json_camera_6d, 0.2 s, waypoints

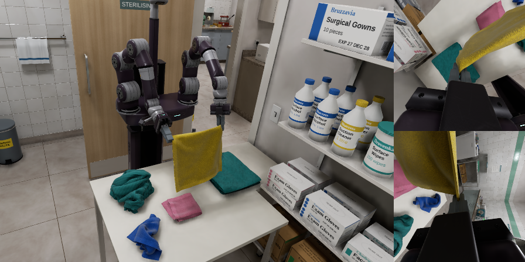R -124 38 1231, 43 76 -49, 29 -63 -72, 4. L 121 -15 1359, 4 96 27, -97 -3 24, 7. Base. Camera 1815, 10 -87 -48
{"right": {"position": [-0.124, 0.038, 1.231], "rotation": [0.855, -0.168, 0.491, 0.290, -0.630, -0.720], "gripper": 0.004}, "left": {"position": [0.121, -0.015, 1.359], "rotation": [-0.241, 0.268, -0.933, -0.970, -0.026, 0.244], "gripper": 0.007}, "base": [0.000, 0.000, 0.000]}

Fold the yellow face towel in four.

{"right": {"position": [-0.123, 0.040, 1.229], "rotation": [0.855, -0.168, 0.491, 0.292, -0.626, -0.723], "gripper": 0.000}, "left": {"position": [0.122, -0.012, 1.358], "rotation": [-0.241, 0.270, -0.932, -0.970, -0.027, 0.243], "gripper": 0.006}, "base": [-0.050, 0.000, -0.001]}
